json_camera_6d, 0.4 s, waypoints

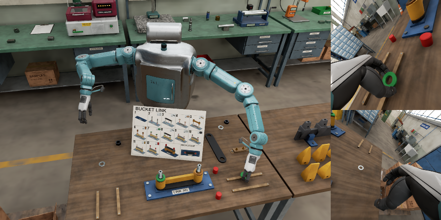R -455 45 1411, -2 79 61, -23 60 -77, 57, tips 15 11 124, 24 83 126, 7 83 125. L 438 359 1323, -2 78 62, 35 -58 73, 40, tips 15 -17 124, 24 -72 125, 6 -71 125. Base. Camera 1118, 2 -79 -62
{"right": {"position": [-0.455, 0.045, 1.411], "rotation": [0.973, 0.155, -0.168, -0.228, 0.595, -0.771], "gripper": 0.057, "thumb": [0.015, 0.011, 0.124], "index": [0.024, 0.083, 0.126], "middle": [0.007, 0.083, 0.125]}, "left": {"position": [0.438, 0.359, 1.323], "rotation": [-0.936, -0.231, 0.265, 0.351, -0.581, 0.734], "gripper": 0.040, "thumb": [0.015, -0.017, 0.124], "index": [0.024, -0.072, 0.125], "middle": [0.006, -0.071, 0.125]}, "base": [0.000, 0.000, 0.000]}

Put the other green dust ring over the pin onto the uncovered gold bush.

{"right": {"position": [-0.455, 0.045, 1.411], "rotation": [0.973, 0.155, -0.168, -0.228, 0.595, -0.771], "gripper": 0.057, "thumb": [0.015, 0.010, 0.124], "index": [0.024, 0.083, 0.126], "middle": [0.007, 0.083, 0.126]}, "left": {"position": [0.353, 0.284, 1.240], "rotation": [-0.859, -0.333, 0.389, 0.512, -0.532, 0.675], "gripper": 0.025, "thumb": [0.016, -0.034, 0.121], "index": [0.023, -0.064, 0.124], "middle": [0.006, -0.063, 0.122]}, "base": [0.000, 0.000, 0.000]}
